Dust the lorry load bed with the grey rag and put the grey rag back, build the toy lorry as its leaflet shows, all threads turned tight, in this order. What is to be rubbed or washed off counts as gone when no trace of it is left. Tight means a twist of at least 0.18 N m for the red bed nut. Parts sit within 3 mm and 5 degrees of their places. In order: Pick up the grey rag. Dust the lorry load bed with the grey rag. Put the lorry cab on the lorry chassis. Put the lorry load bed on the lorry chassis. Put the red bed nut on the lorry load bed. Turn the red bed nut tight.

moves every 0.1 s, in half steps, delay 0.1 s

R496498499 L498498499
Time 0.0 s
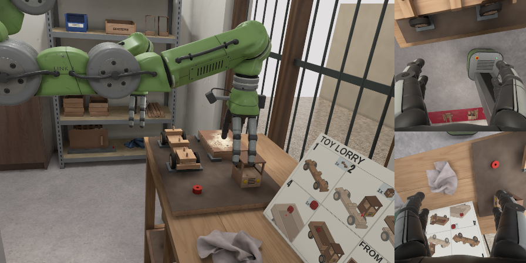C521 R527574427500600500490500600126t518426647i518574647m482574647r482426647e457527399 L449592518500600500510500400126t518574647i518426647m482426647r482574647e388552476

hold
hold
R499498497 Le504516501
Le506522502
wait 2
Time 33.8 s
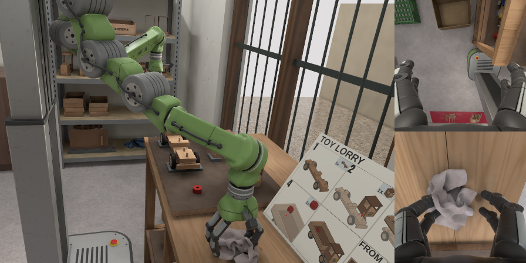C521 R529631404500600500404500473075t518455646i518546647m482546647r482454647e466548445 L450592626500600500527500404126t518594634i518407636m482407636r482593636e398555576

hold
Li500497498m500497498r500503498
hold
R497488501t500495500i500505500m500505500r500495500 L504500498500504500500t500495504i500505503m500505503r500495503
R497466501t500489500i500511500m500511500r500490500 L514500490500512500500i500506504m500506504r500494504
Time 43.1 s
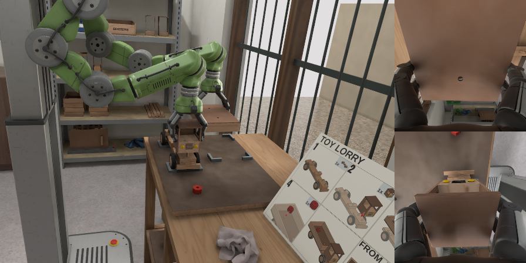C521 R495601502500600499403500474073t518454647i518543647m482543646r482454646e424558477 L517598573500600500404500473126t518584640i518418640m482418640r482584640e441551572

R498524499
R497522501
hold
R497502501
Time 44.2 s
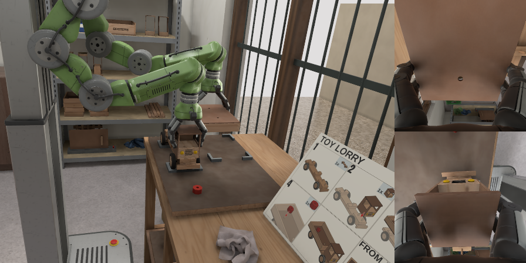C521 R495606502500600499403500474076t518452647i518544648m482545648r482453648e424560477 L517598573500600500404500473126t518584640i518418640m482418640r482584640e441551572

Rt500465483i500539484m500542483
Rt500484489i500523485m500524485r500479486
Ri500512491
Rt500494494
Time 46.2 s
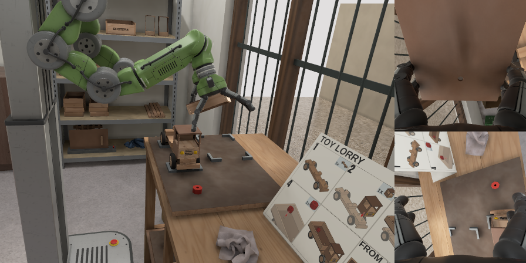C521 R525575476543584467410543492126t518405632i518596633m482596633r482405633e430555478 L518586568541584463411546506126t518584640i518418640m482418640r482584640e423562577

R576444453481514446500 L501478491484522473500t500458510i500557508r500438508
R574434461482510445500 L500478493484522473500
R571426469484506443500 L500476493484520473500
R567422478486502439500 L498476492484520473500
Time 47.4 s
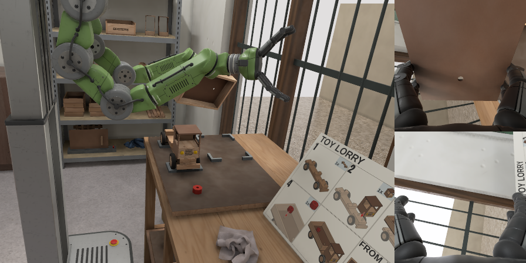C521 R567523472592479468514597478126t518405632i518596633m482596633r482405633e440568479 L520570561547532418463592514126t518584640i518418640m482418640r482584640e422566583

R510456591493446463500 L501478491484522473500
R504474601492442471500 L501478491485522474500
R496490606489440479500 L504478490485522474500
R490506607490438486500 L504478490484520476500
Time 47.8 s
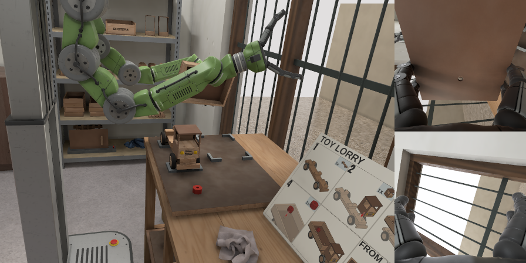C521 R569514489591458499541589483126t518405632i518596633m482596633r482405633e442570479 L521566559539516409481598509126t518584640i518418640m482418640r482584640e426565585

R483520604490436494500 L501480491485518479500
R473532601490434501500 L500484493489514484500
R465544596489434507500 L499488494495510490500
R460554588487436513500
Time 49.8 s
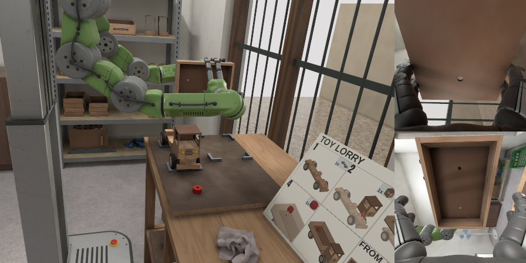C521 R511562537475500597500600500126t518405632i518596633m482596633r482405633e450559476 L521561557526500403500600500126t518583640i518417640m482418640r482583640e434562588

hold
hold
R497500498500498500500
L497500498
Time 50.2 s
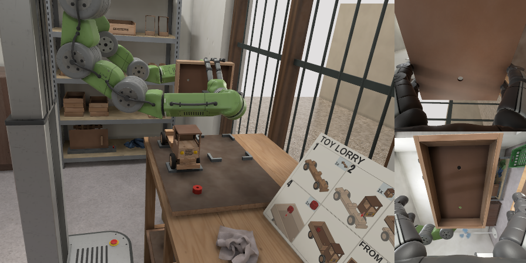C521 R511562537474500597500600500126t518405632i518596633m482596633r482405633e450559476 L521561557526500403500600500126t518583640i518417640m482417640r482583640e434562588

R496498500
hold
hold
hold
R494498517499502502500
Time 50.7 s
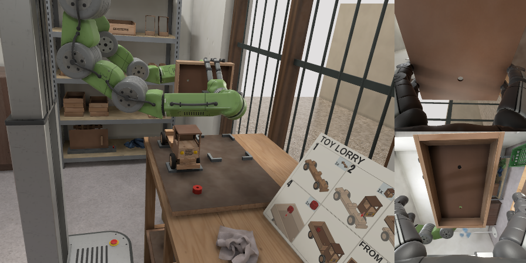C521 R511562537473500596500600500126t518405632i518596633m482596633r482405633e450559476 L521561557526500403500600500126t518583640i518417640m482418640r482583640e433562588

R490498536497504501500
R486498545
R486498545t500504503i500499500m500499500r500503502
R487498544i500496501m500496501r500504502
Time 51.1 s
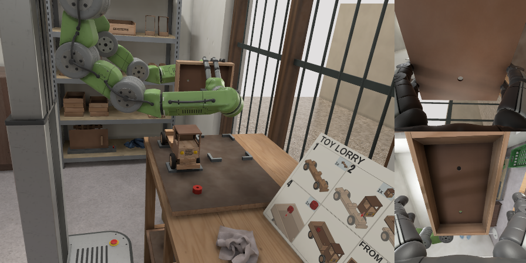C521 R510562543475501597500600499126t518405632i518596633m482596633r482405633e448560477 L521561557526500403500600500126t518583640i518417640m482417640r482583640e434562588

R487498537
R492500521t500502501i500499501m500499501r500502501
Rt500508505i500491506m500491506r500510506
Rt500502501i500496502m500496502r500504502
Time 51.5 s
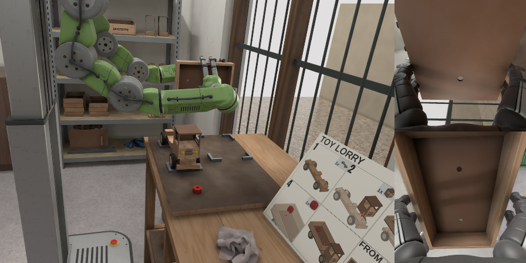C521 R508562551475501597500600499126t518409635i518592635m482592635r482409635e447560479 L521561557526500403500600500126t518583640i518417640m482417640r482583640e434562588

R497498498t500507504i500487507m500487507r500512506
Rt500517507i500471510m500471510r500529510
Rt500533510i500448511m500448511r500552511
Rt500536509i500442508m500442508r500559509
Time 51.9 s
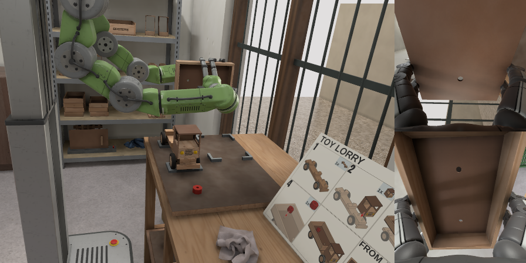C521 R508562551475501597500600499126t518415639i518585639m482585639r482414638e446560479 L521561557526500403500600500126t518583640i518417640m482418640r482583640e434562588

Rt500535509r500558509
Rt500535509r500558509
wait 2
Lt500457509
Lt500468509i500542510m500546510r500454510
Lt500490505i500514506m500515507r500485507
Lt500501500i500499500m500499500r500501500
Lt500501499i500499499m500499499
Lt500501499i500499499m500499499r500500499
Lt500501499i500499499m500500499r500500499
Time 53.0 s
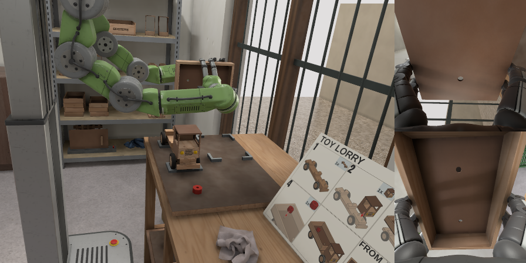C521 R508562551475501597500600499126t518416639i518582639m482582639r482416638e446560479 L521561557526500403500600500126t518585639i518414638m482414638r482587638e433562588

Lt500506496i500495497m500495497r500505497
Lt500513489i500485491m500485491r500514491
Lt500512490m500485491r500515490
Lt500506495i500492495m500492495r500508495
Li500501500m500501500r500501499
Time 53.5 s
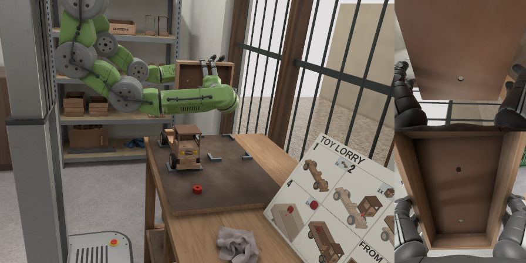C521 R508562551475501597500600499126t518416639i518582639m482582639r482416638e446560479 L521561557526500403500600499126t518597630i518402631m482402631r482597632e434562588

Lt500499502i500502501r500499501
hold
hold
hold
R494502499495492490500 L491498523
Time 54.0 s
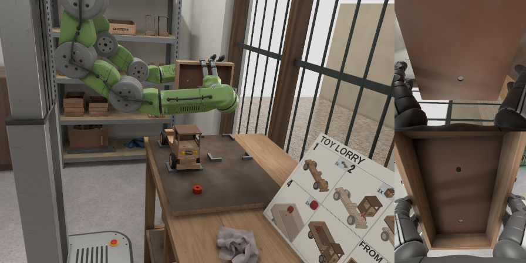C521 R508562551475501597500600499126t518416639i518582639m482582639r482416638e446560479 L521561557526500403499600500126t518597630i518403632m482404633r482598632e434562588

R488508497489482479500 L484498549
R482512498482474468500 L480498575500498500500m500498499
R479514499478468463500 L478500590500494500500
R477516500476466459500 L479500600500488500500
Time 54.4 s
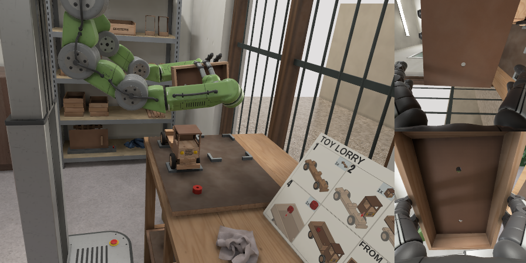C521 R505564550463515592518598491126t518416639i518582639m482582639r482416638e450558480 L518561568527500404499600500126t518597630i518403632m482403632r482598632e433561591

R475516499474466458500 L482498602500482500500
R473516498474464458500 L485498601500478500500
R474516496475464456500 L486498599500474500500
R476516497477464458500 L488498596501472498500
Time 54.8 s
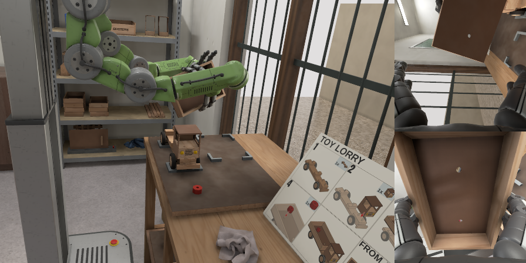C521 R500569550451544575549585483126t518416639i518582639m482582639r482416638e455553484 L515562591540500408499600499126t518597630i518403632m482402631r482598632e430560599

R476516497476466459500 L489498590501474498500
R473516498476466459500i500446508m500446508r500559509 L490498574500480500500
R473518498474464458500 L494498552500484500500
R472518497474464458500e471448520 L496498526e496502507
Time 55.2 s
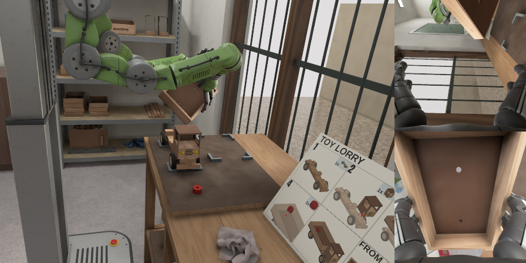C521 R495574549453570553577562486126t518416639i518582639m482582639r482416638e454548488 L514562609555499416500600499126t518597630i518403632m482402631r482598632e426560605

R472516497476466459500e466464517 L497498505e501504503
R472516497476466459500e467488515 Le502502501
R472518497476466459500e466506514
R472520497476466459500e460512511
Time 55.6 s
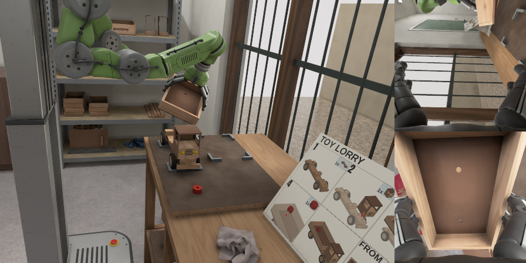C521 R489579548467590527594534499126t518416639i518582639m482582639r482416638e447541491 L514562611557499418500600499126t518597630i518403632m482402631r482598632e425560606

R472522497476466459500 Le502496501
R472530492476466459500
R475544487478468463500e456542492
R487568475486480477500e465544481 Le502502501
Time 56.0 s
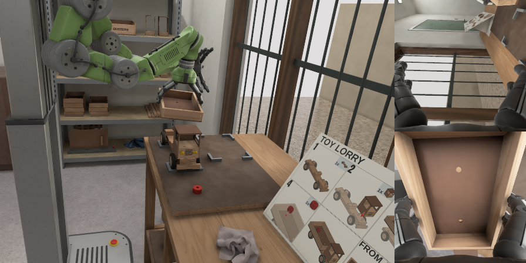C521 R484586546493600505598506520126t518416639i518582639m482582639r482416638e438547492 L514561611557499418500600499126t518597630i518403632m482402631r482598632e425560606

R500584465493492489500
R504576470498498496500
R504556482
R501528491
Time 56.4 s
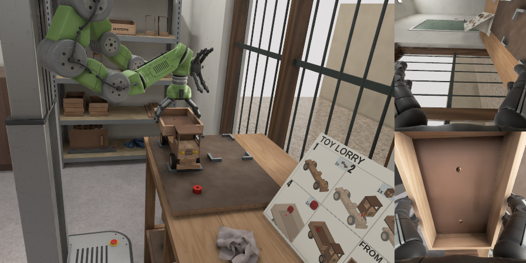C521 R484601541500600500596500527126t518416639i518582639m482582639r482416638e432557488 L514561611557500418500600499126t518597630i518403632m482402631r482598632e425561606

R498508496
hold
hold
hold
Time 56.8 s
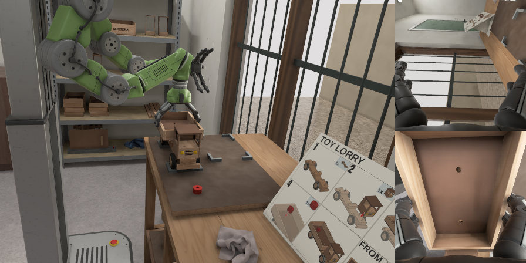C521 R484604541500600500596500527126t518416639i518582639m482582639r482416638e431559487 L514562611557499418500600499126t518597630i518403632m482402631r482598632e425561606

L499498497
R502498497
R502496497 L500498496
R500496496
hold
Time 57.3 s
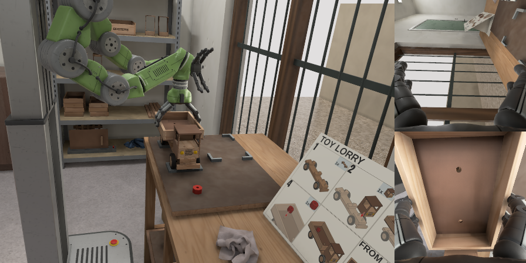C521 R485604540500600500596500526126t518416639i518582639m482582639r482416638e431559487 L514562611557500418500600499126t518597630i518403632m482402631r482598632e426561606

Ri500447508r500560508
hold
R497504498
R496512500502500501500
R494518501
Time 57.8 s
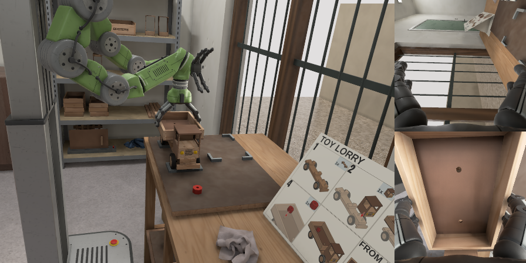C521 R485604540500600500596500526126t518416639i518582639m482582639r482416638e431559487 L514561611557500418500600499126t518597630i518403632m482402631r482598632e426561606

R497522501502500501500
R497522498
R499522497
R499516497
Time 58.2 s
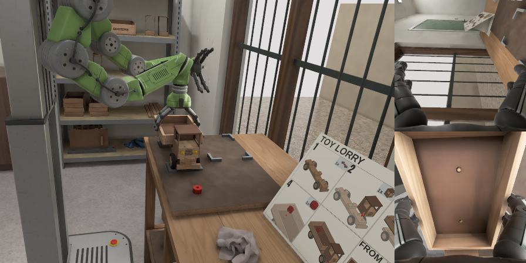C521 R484609541499600501596501527126t518416639i518582639m482582639r482416638e431561487 L514562611557500418500600499126t518597630i518403632m482402631r482598632e426561606

hold
hold
hold
R498500496t500527508i500460509m500460509r500546510
R498498496t500509504i500487506m500487506r500515507
